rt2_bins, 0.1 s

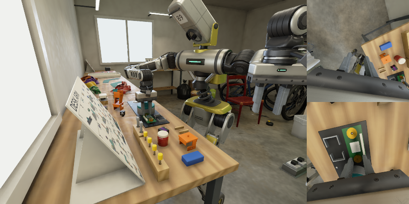R 357 -122 42, 0 1 -100, 96 -28 0, 29. L 328 391 209, 0 0 -100, 53 -85 0, 38. Base. Camera 796 471 352, -60 -73 -32, -77 64 -1

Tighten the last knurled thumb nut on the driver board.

0 128 128 128 128 128 149 189 128 128 128 128 128 128 167 128 128 128
